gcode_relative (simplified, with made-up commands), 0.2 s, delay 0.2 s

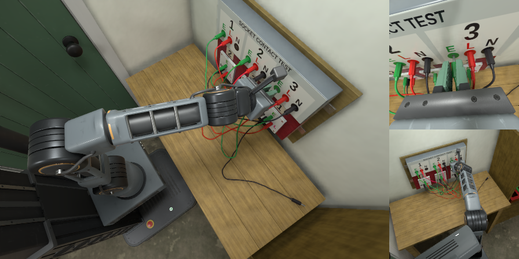R 591 -131 1074, 87 -3 -50, -3 -100 0, 12. Base. Camera 294 -270 1541, 15 33 -93, 82 -56 -7

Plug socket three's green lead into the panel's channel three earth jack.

G91 G1 X5.1 Y-0.4 Z0.3 A0.0 B0.0 C0.0 S0.0
